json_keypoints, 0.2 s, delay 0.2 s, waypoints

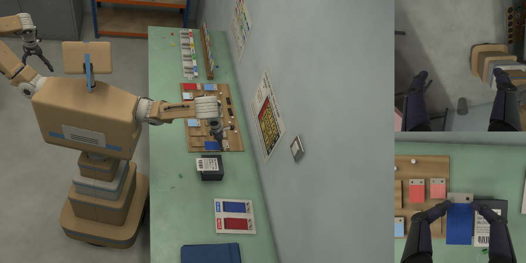R 121 -626 141, 10 -35 -93, -97 -25 -1, 37, tips 0 -26 146, 0 28 147. L 289 413 235, 0 0 -100, 0 -100 0, 126, tips 0 75 146, 0 -74 147. Base. Camera -915 -454 1528, 62 -2 -79, 16 -98 15
{"right": {"points": [110.0, -584.5, 252.5, 149.0, -619.0, 140.7, 93.9, -633.1, 140.4], "thumb": [0.0, -25.5, 145.9], "index": [0.0, 28.0, 146.7]}, "left": {"points": [289.1, 413.3, 354.9, 288.8, 340.1, 235.0, 288.7, 486.2, 234.8], "thumb": [0.0, 74.6, 146.0], "index": [0.0, -74.1, 146.5]}, "base": [0.0, 0.0, 0.000]}

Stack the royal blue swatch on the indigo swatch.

{"right": {"points": [25.4, -642.2, 252.7, 57.3, -678.0, 140.6, 16.6, -689.8, 140.8], "thumb": [0.0, 2.2, 133.2], "index": [0.0, -13.0, 126.7]}, "left": {"points": [289.3, 413.0, 354.9, 289.3, 339.9, 234.9, 289.2, 486.0, 234.8]}, "base": [-0.4, 0.0, 0.000]}
